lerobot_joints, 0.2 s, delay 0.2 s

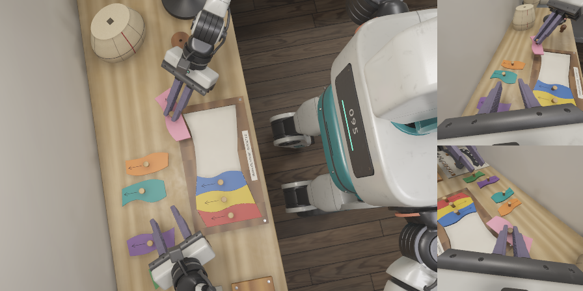R joints 91 62 -107 119 -113 34 23, 502 -140 80, 47 50 -73, 71 -70 -3, 14. L joints 84 54 -89 98 -73 47 -30, 548 125 124, 28 -63 -72, -91 -41 1, 46. Torso joints 326. Base. Camera 409 109 1039, -2 -15 -99, -99 15 -1
{"right_j1.pos": 90.9, "right_j2.pos": 61.9, "right_j3.pos": -107.4, "right_j4.pos": 119.5, "right_j5.pos": -112.5, "right_j6.pos": 33.6, "right_j7.pos": 23.1, "right_grip.pos": 11, "left_j1.pos": 84.0, "left_j2.pos": 54.3, "left_j3.pos": -89.1, "left_j4.pos": 98.1, "left_j5.pos": -73.1, "left_j6.pos": 46.8, "left_j7.pos": -30.4, "left_grip.pos": 36, "t1.pos": 326.3, "forward.pos": 0.0, "left.pos": 0.0, "turn_left.pos": 0.0}

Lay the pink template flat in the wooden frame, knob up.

{"right_j1.pos": 92.4, "right_j2.pos": 62.8, "right_j3.pos": -108.8, "right_j4.pos": 113.4, "right_j5.pos": -78.5, "right_j6.pos": 33.2, "right_j7.pos": -22.3, "right_grip.pos": 0, "left_j1.pos": 83.9, "left_j2.pos": 54.3, "left_j3.pos": -89.0, "left_j4.pos": 98.1, "left_j5.pos": -73.2, "left_j6.pos": 46.9, "left_j7.pos": -30.4, "left_grip.pos": 36, "t1.pos": 326.5, "forward.pos": -0.2, "left.pos": 0.0, "turn_left.pos": 0.0}
